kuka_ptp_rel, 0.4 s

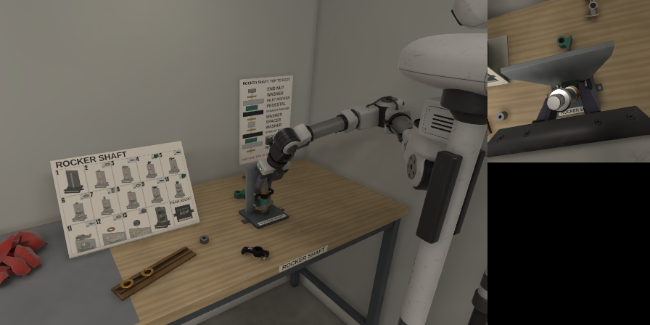R joints 36 98 -98 122 -118 74 86, 729 180 133, 50 5 -86, 10 -99 0, 37. Torso joints 687. Base. Camera -204 735 654, 83 -42 -38, -45 -89 1

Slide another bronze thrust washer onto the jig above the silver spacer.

PTP_REL {A1 0.77, A2 0.65, A3 0.82, A4 3.29, A5 0.50, A6 1.54, A7 1.97}
